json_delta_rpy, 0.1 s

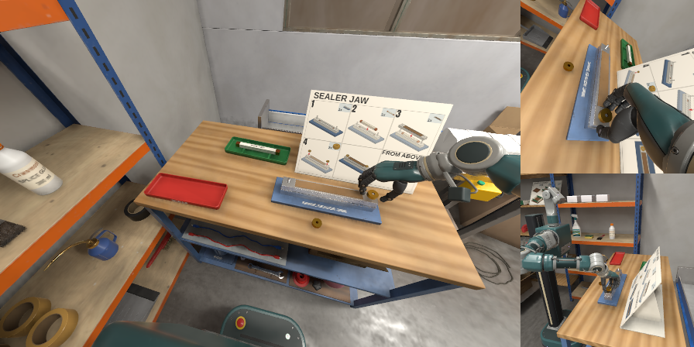R 497 -258 84, 0 0 -100, 36 93 0, 40, tips 14 19 124, 21 75 126, 4 74 126, -13 74 122, -28 76 109. Base. Camera 129 12 521, 65 14 -75, 21 -98 0

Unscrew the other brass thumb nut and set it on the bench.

{"arm": {"rotation": {"roll": 0.0, "pitch": 0.2, "yaw": -8.3}}}
